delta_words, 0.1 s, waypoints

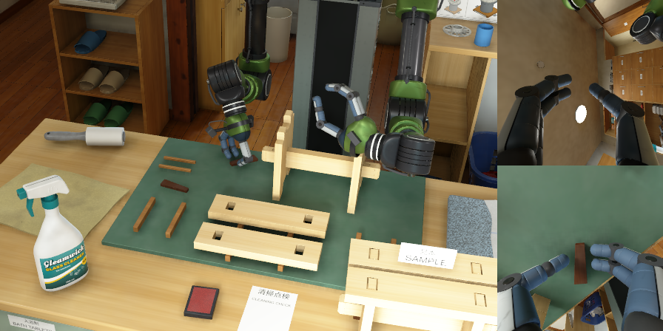R -15 1038 1486, -1 100 2, -49 -2 87, 28, tips 0 -23 129, 12 22 131, -12 22 131. L 184 733 1311, -61 -53 58, -65 76 2, 26, tips 0 22 146, 12 -21 146, -12 -21 146. Base. Camera 1058, 1 58 82, 100 -2 0

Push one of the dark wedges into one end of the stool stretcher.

R left 1 down 6 tipaway 0 open 1t500500500i500500500m500500500 L right 0 ccw 1 open 1t500500500i500499500m500499500 B500500500
